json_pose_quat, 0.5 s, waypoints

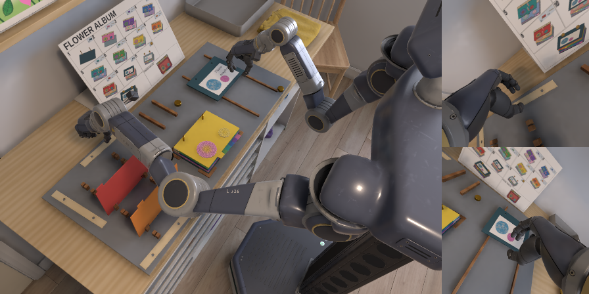R 520 -261 128, 0 0 -100, 100 -1 0, 30, tips 15 24 124, 23 69 125, 7 69 125, -10 40 66, -22 39 59. L 750 193 71, 0 0 -100, -100 5 0, 30, tips 15 -24 124, 24 -69 125, 7 -69 125, -10 -40 66, -21 -39 59. Base. Camera 161 547 941, 24 -51 -83, -85 -53 7
{"right": {"position": [0.520, -0.261, 0.128], "rotation": [0.001, 0.710, 0.704, 0.002], "gripper": 0.030, "thumb": [0.015, 0.024, 0.124], "index": [0.023, 0.069, 0.125], "middle": [0.007, 0.069, 0.125], "ring": [-0.010, 0.040, 0.066], "little": [-0.022, 0.039, 0.059]}, "left": {"position": [0.750, 0.193, 0.071], "rotation": [0.001, -0.690, 0.724, 0.001], "gripper": 0.030, "thumb": [0.015, -0.024, 0.124], "index": [0.024, -0.069, 0.125], "middle": [0.007, -0.069, 0.125], "ring": [-0.010, -0.040, 0.066], "little": [-0.021, -0.039, 0.059]}, "base": [0.000, 0.000, 0.000]}

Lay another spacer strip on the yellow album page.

{"right": {"position": [0.520, -0.262, 0.129], "thumb": [0.015, 0.025, 0.124], "middle": [0.007, 0.069, 0.126], "ring": [-0.010, 0.040, 0.065], "little": [-0.021, 0.039, 0.059]}, "left": {"position": [0.749, 0.192, 0.027], "thumb": [0.015, -0.023, 0.124]}}
